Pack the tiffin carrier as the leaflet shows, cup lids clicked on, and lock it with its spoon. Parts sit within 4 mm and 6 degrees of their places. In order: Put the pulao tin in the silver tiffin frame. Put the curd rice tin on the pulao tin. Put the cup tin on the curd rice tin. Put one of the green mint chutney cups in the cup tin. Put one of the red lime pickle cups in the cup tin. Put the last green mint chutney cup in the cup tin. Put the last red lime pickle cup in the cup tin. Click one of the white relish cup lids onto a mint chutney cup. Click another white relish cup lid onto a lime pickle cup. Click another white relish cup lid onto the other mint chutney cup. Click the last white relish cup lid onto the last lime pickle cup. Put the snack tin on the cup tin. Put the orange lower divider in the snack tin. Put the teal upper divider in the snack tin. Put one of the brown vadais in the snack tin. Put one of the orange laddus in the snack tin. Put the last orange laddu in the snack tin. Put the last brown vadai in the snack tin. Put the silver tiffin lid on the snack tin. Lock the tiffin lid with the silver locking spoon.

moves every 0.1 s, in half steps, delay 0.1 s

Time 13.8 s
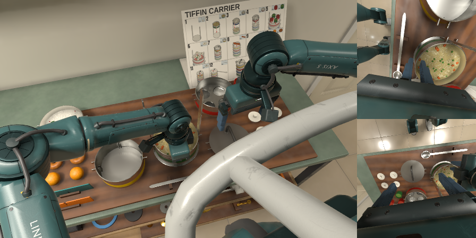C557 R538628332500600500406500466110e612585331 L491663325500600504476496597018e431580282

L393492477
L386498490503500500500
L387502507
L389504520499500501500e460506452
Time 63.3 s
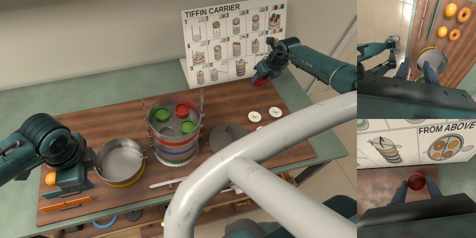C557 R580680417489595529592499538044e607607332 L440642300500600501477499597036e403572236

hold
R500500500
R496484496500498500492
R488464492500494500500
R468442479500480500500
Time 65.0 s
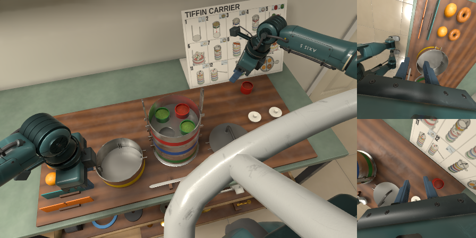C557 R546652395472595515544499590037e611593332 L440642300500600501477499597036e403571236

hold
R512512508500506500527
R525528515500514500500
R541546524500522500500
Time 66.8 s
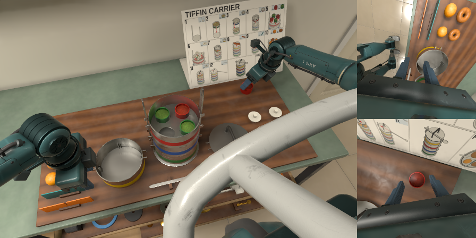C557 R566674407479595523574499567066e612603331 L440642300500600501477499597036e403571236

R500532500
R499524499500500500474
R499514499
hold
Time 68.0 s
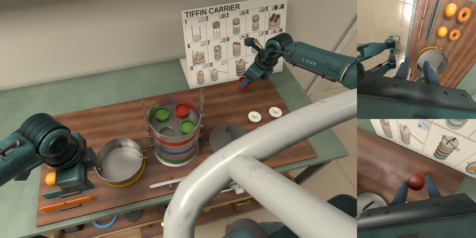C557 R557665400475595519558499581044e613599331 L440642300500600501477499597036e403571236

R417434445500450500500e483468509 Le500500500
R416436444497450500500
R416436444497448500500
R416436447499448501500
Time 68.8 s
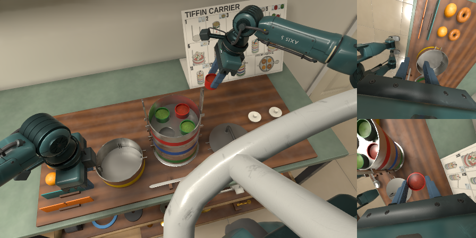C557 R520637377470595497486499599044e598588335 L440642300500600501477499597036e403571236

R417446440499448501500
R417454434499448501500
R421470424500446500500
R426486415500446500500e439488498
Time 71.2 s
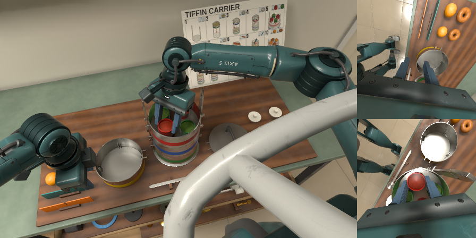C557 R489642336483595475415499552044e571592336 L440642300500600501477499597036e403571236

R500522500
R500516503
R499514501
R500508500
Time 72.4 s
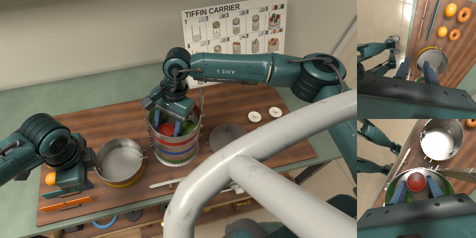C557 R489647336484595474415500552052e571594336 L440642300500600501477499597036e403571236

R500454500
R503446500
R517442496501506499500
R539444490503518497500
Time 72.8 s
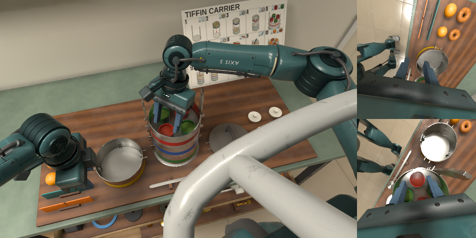C557 R490636336483595475416499554052e573588336 L440642300500600501477499597036e403571236

R569458485506530497500e578462501
R594476481507542495500
R608498483507548493482
R613518490505552491500
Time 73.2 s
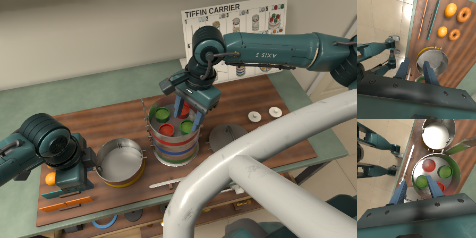C557 R508630332480597486434498575048e593582336 L440642300500600501477499597036e403571236

R608538504504550490500
R601554520504550490500
R595566530502548489500
R591570537502548489500e565522473
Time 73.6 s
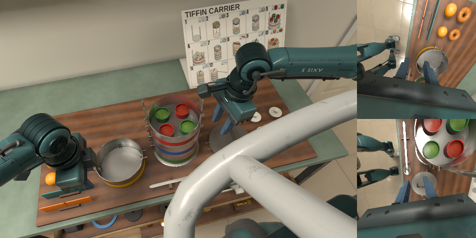C557 R530641336483598495466499594034e614585330 L440642300500600501477499597036e403571236

R588570540502548489500e558516472
R587572542501548490500
R584572542501546490500
R584572542500546489500
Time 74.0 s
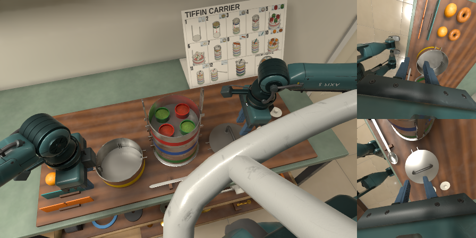C557 R549656344490599501501499600034e625590324 L440642300500600501477499597036e403571236

R582570541500546489500
R578566539500544492500
R571562535498540493500
R558550529498532493500
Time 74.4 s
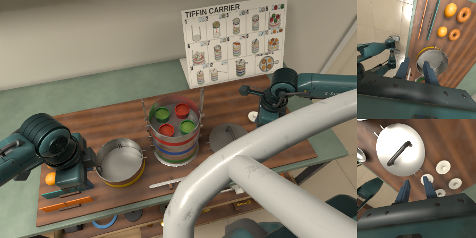C557 R566671353497600502533500594034e632595320 L440642300500600501477499597036e403571236

R543538521500524494500
R530526514498516496500
R519514509500510497500
R507506504
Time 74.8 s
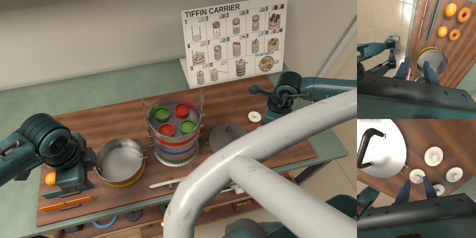C557 R573677356500600501546499589034e633597319 L440642300500600501477499597036e403571236

hold
R500500500500500500500
hold
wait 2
R499514499
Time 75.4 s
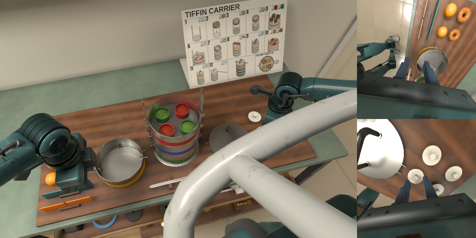C557 R573677356500600501546499589034e633597319 L440642300500600501477499597036e403571236

R499528499499500501492
R499534499e490504507
R500528500
R500514500
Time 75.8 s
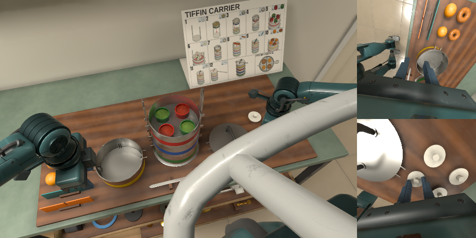C557 R573683356500600500546500589026e631598320 L440642300500600501477499597036e403571236

hold
hold
R500500500500500500474
hold
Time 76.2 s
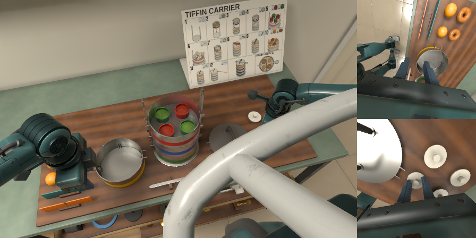C557 R573683356500600501546500589022e631599320 L440642300500600501477499597036e403571236

hold
hold
R500498500
R497482497500498500500
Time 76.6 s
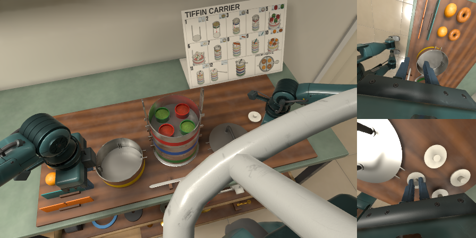C557 R573683356500600501546500589012e631599320 L440642300500600501477499597036e403571236

R491462495500496500500
R475442485500488500500
R459428473500478500500
R445422465499470499500
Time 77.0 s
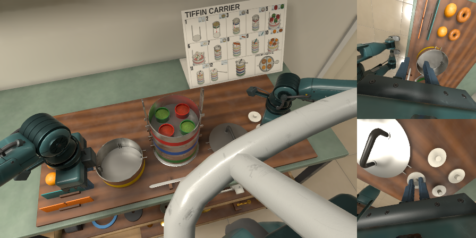C557 R568672353499600501538499592012e632595320 L440642300500600501477499597036e403571236

R433420460499464499500
R429424459500462500500
R428426458500460500500e459468527
R426428459500460500500e449460529
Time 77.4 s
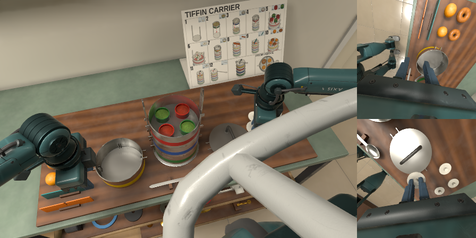C557 R553655344500600501511499599012e625589325 L440642300500600501477499597036e403571236

R422428461500462500500e439466531
R418430468500462500500e430470531
R415434474499462501500e422468529
R409442481499462501500e413468526
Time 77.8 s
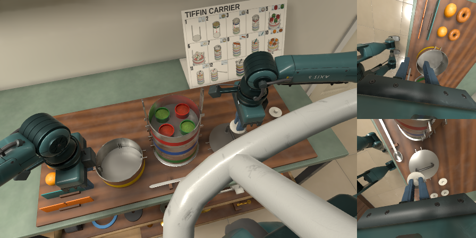C557 R536640337500600501482499598012e610582331 L440642300500600501477499597036e403571236

R403448487500464500500e406470522
R401464498500464500500e402480518
R404482509500466500500e407492512
R420500516500472500500e420502507
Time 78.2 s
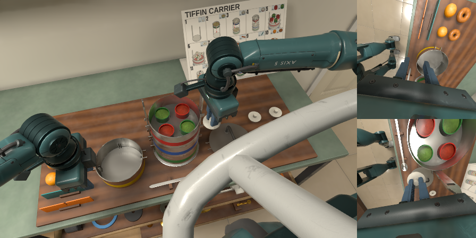C557 R515632336500600501456499590012e589577335 L440642300500600501477499597036e403571236

R437510518501478501500
R455512516500484503500
R471512511499490501500
R486508506500494500500
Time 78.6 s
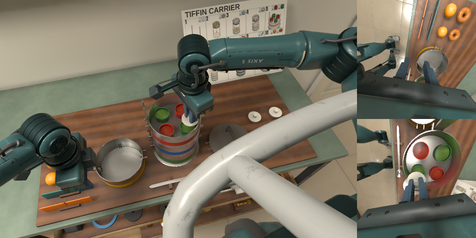C557 R504634339500600500445500584012e579579336 L440642300500600501477499597036e403571236

hold
hold
hold
hold
hold
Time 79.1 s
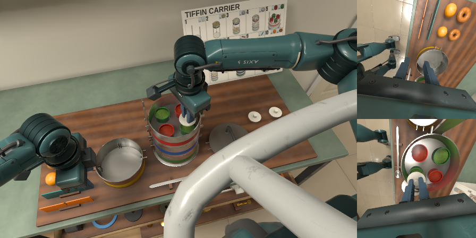C557 R504634340500600501444499583012e578579336 L440642300500600501477499597036e403571236

hold
R500516500
R500530500500502500500
R500536500
R500532500
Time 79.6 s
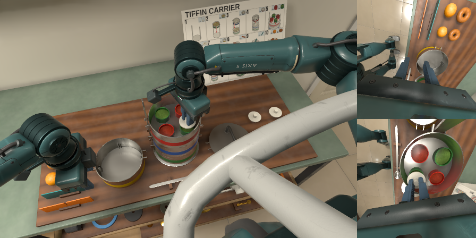C557 R504639340500600501445499584012e578582336 L440642300500600501477499597036e403572236

R500526500
R500520500
R499518501
R499516501
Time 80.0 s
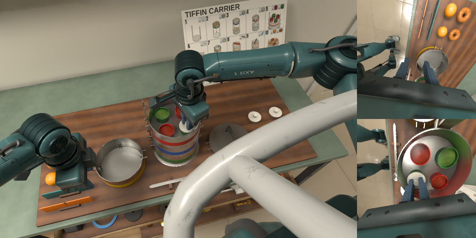C557 R504643340500600501445499584012e578584336 L440642300500600501477499597036e403571236

hold
hold
R499508501
R500502500
R500500500
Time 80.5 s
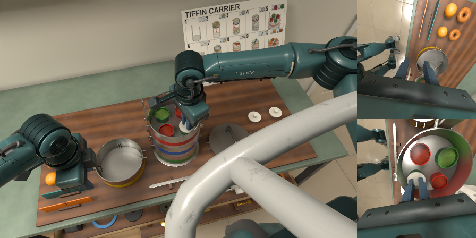C557 R504644340500600501445499584012e578584336 L440643300500600501477499597036e403572236

hold
hold
R499500501500500500512
hold
R500500500
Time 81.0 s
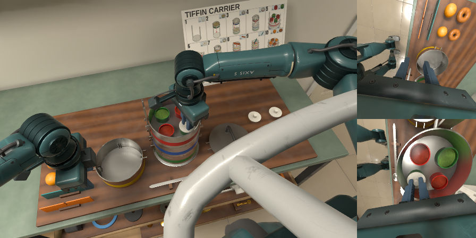C557 R504644340500600501445499584021e578584336 L440642300500600501477499597036e403571236

hold
R501484499
R501456499
R515440492500508500500
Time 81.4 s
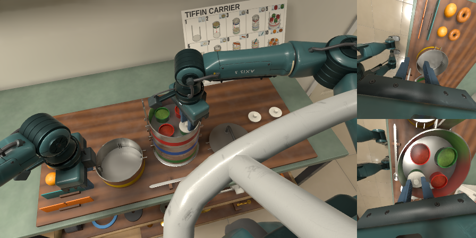C557 R504639340500600501445499584024e578582336 L440642300500600501477499597036e403571236

R540442480500522500500
R567458480500534500500
R587486494500544500500e587484491
R596514517500552500510
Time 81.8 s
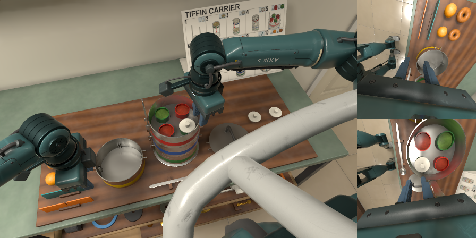C557 R517631337499600501466499594024e592577335 L440642300500600501477499597036e403571236

R594534543500556500500
R587550562499556499500
R583560569499554499500
R578566566500550500500
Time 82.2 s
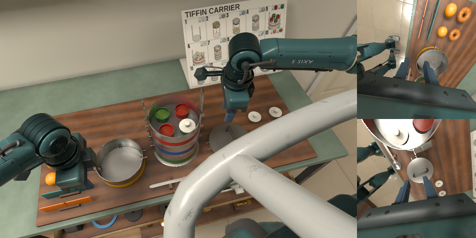C557 R536640348500600500506500600034e609582332 L440642300500600501477499597036e403571236

R576572562500550500500
R574578555500550500500
R573582554501548499500e536526484
R569582552501546499500
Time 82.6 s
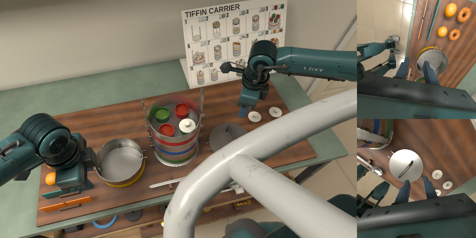C557 R552657360500600500542500591034e618590328 L440642300500600501477499597036e403571236

R567578551500546500500
R561572546500542500500
R551560539503534500500
R537544528503526500500
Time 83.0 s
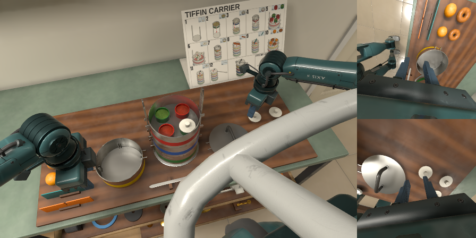C557 R565672370500600500567500574034e622596327 L440642300500600501477499597036e403571236

R525532520500518500500
R513518512500510500500
hold
hold
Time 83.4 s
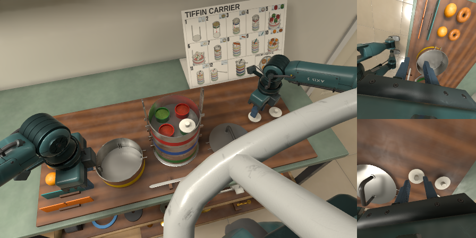C557 R569677373500600500574500567034e622598327 L440642300500600501477499597036e403571236

R500498500
hold
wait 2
R500516500
R500530500500500500491
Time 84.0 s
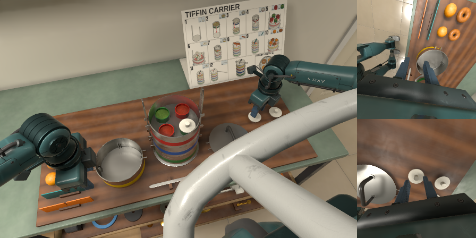C557 R569678373500600501574499567034e622598327 L440642300500600501477499597036e403571236

R500534500
R500526500500500500467
R500514500
hold
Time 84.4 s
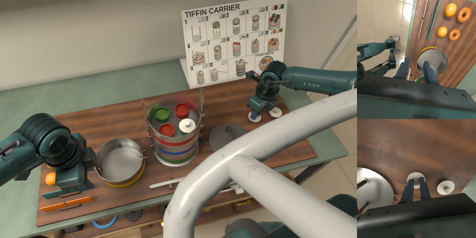C557 R569683373500600501574499567013e620600327 L440642300500600501477499597036e403571236

R501502499
R501498499
R496480499500498500500
R487456499500492500500
R466432496500478500500
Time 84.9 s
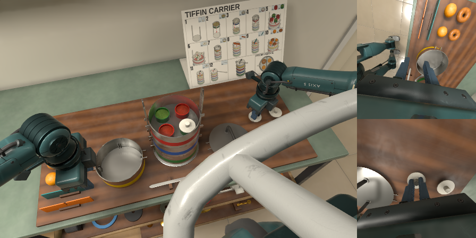C557 R568680373500600501573500568012e621599327 L440642300500600501477499597036e403571236

R446418491500464500500
R424412487500452500500e464460518 Le500500500
R413412488499446499500
R410416488499444499500
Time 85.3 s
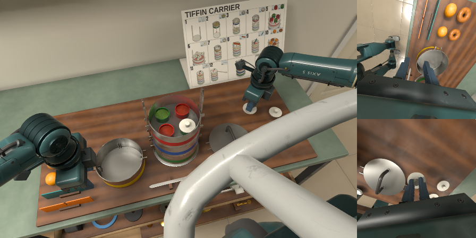C557 R555663371500600501550499587012e614591331 L440642300500600501477499597036e403571236

R409418487500442500500
R406416487501440501500
R406418487500442500500
R405424485500442500500
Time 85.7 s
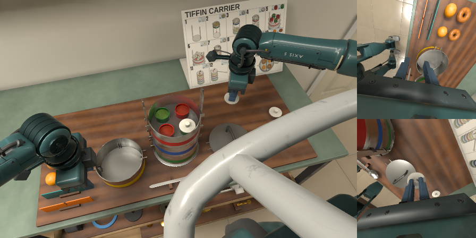C557 R536645368500600501509499600012e600584335 L440642300500600501477499597036e403571236

R400432481500442500500
R397450476500444500500
R397472467500448500500
R414496461500456500500
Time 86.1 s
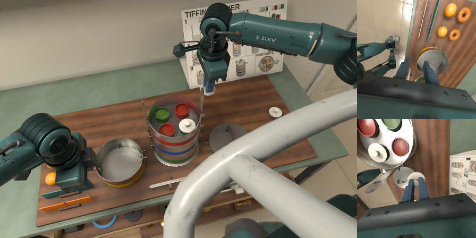C557 R514632364500600501467499594012e581580336 L440642300500600501477499597036e403571236

R436510457500464500500
R459514465501476501500
R474512476500486503500e483496498
R487508488499494501500e494494497
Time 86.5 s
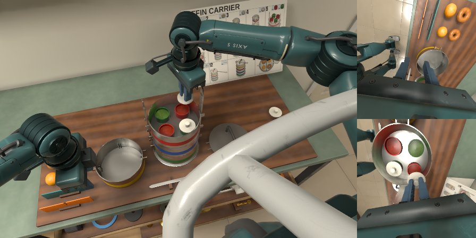C557 R501634356500600501446499584012e573580335 L440642300500600501477499597036e403571236

R496502496500498500500e497502500
Re499506501
hold
hold
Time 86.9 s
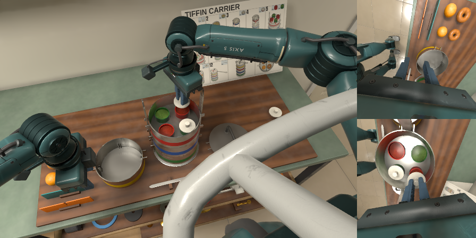C557 R500634355500600501444499583012e572581335 L440642300500600501477499597036e403571236

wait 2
R500512500
R501524499501500499500
R501532499
R500532500
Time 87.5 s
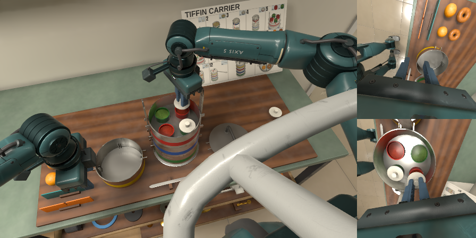C557 R500637355500600502444499583012e572582336 L440642300500600501477499597036e403571236

R499526501
R500518500
R500514500
R500516500
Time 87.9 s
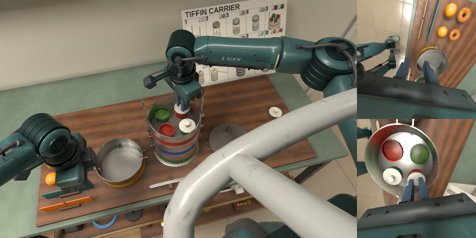C557 R500643355500600502444499583012e572585336 L440642300500600501477499597036e403571236

R500514500
R500518500
hold
R501516501499500499500
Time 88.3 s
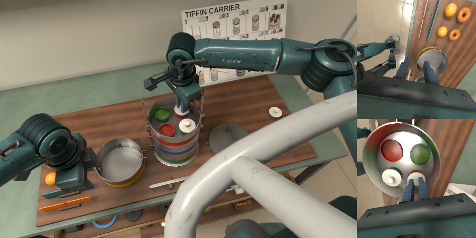C557 R500643355500600502445498583012e572585336 L441642300500600501477499597036e403571236

R501510501
R500504500
R500502500
hold
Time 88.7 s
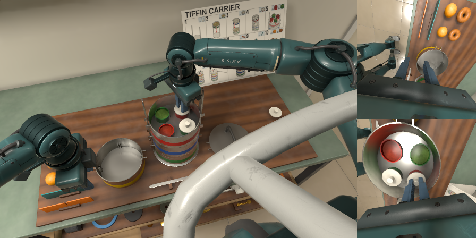C557 R500643355500600501445499583012e572585336 L440643300500600501477499597036e403571236

hold
R501502501500500500512
hold
hold
hold
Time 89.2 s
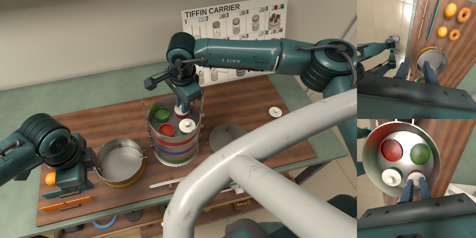C557 R500644355500600501445499583024e572585336 L440642300500600501477499597036e403571236

R500484500
R499456501
R505440515500506500500
R519448539500518500500
